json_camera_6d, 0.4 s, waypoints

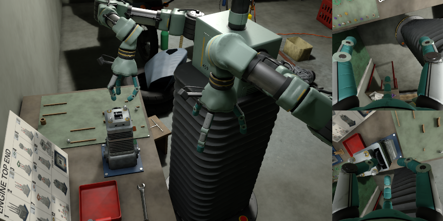R -168 -57 1192, -18 88 43, 61 -24 76, 51, tips 0 -34 146, 29 17 146, -29 16 147. L 128 50 868, -3 77 64, -51 -56 65, 142, tips 0 82 147, 71 -41 147, -71 -41 147. Base. Camera 971, 3 -77 -63
{"right": {"position": [-0.168, -0.057, 1.192], "rotation": [-0.771, -0.401, 0.495, 0.610, -0.239, 0.756], "gripper": 0.051, "thumb": [0.000, -0.034, 0.146], "index": [0.029, 0.017, 0.146], "middle": [-0.029, 0.016, 0.147]}, "left": {"position": [0.128, 0.050, 0.868], "rotation": [-0.859, 0.304, -0.412, -0.511, -0.559, 0.653], "gripper": 0.142, "thumb": [0.000, 0.082, 0.147], "index": [0.071, -0.041, 0.147], "middle": [-0.071, -0.041, 0.147]}, "base": [0.000, 0.000, 0.000]}

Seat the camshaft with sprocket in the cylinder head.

{"right": {"position": [-0.163, -0.080, 1.197], "rotation": [-0.825, -0.377, 0.422, 0.565, -0.508, 0.651], "gripper": 0.051, "thumb": [0.000, -0.034, 0.146], "index": [0.029, 0.017, 0.146], "middle": [-0.029, 0.017, 0.147]}, "left": {"position": [0.128, 0.050, 0.868], "rotation": [-0.859, 0.305, -0.412, -0.511, -0.559, 0.653], "gripper": 0.142, "thumb": [0.000, 0.082, 0.147], "index": [0.071, -0.041, 0.147], "middle": [-0.071, -0.041, 0.147]}, "base": [0.000, 0.000, 0.000]}
